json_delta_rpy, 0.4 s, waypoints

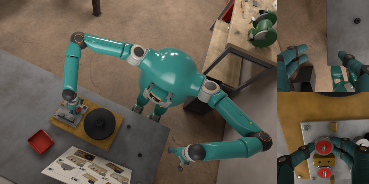R 429 -433 81, -1 0 -100, 100 7 -1, 31, tips 0 -24 145, 12 23 146, -12 25 146. L 413 243 215, 1 0 -100, -3 -100 0, 62, tips 0 40 146, 12 -39 146, -12 -39 147. Base. Camera 612 -41 1103, -44 -9 -89, -46 88 14

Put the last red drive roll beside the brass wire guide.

{"right": {"position": {"x": -0.1, "y": -0.2, "z": -0.4}, "grip": 0.27, "thumb": {"thumb_x": 0.0, "thumb_y": -2.3, "thumb_z": 0.4}, "index": {"index_x": 0.0, "index_y": 2.3, "index_z": 0.3}, "middle": {"middle_x": 0.0, "middle_y": 2.3, "middle_z": 0.1}}, "left": {"position": {"x": 0.1, "y": -0.2, "z": 0.1}, "thumb": {"thumb_x": 0.0, "thumb_y": 0.3, "thumb_z": 0.0}, "index": {"index_x": 0.0, "index_y": -0.3, "index_z": 0.0}, "middle": {"middle_x": 0.0, "middle_y": -0.7, "middle_z": 0.0}}, "base": {"forward": 0.1, "left": 0.0, "turn_left": 0.0}}
